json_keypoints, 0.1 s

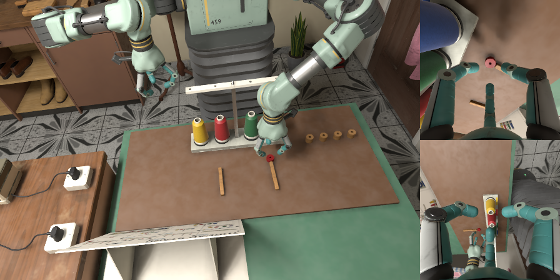R 349 -252 301, 0 0 -100, -82 57 1, 46, tips 0 -31 132, 27 16 132, -26 16 133. L 465 86 74, 0 0 -100, 51 86 0, 46, tips 0 31 146, 27 -16 147, -27 -16 146. Base. Camera 1073 -63 878, -64 -5 -76, 6 99 -12
{"right": {"points": [349.2, -252.6, 421.1, 375.6, -271.0, 300.9, 321.9, -233.3, 301.3], "thumb": [0.0, -30.9, 132.3], "index": [26.5, 15.7, 132.4], "middle": [-26.4, 15.7, 132.6]}, "left": {"points": [465.1, 86.7, 194.4, 481.5, 114.8, 74.2, 447.9, 57.6, 74.6], "thumb": [0.0, 31.4, 146.4], "index": [26.7, -15.6, 146.6], "middle": [-26.8, -15.8, 146.4]}, "base": [0.0, 0.0, 0.000]}

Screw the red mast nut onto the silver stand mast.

{"right": {"points": [349.1, -276.7, 419.7, 375.3, -295.9, 299.6, 322.2, -256.7, 299.9], "thumb": [0.0, -31.3, 132.9], "index": [27.1, 16.3, 132.1], "middle": [-26.6, 16.0, 132.2]}, "left": {"points": [465.1, 86.6, 194.3, 481.5, 114.8, 74.2, 447.9, 57.5, 74.5], "thumb": [0.0, 31.5, 146.4], "index": [26.7, -15.9, 146.7], "middle": [-26.9, -15.7, 146.4]}}
